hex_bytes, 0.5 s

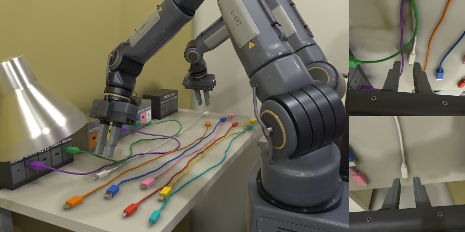R 115 289 1350, 20 91 37, -88 0 47, 21. L -168 289 792, -21 91 -36, 86 -1 -52, 21. Base. Camera 345, 0 25 97, 100 0 0

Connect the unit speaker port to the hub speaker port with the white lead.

7917CC86C84D7F78B5CF081C8318297B27FC757CEF800800800
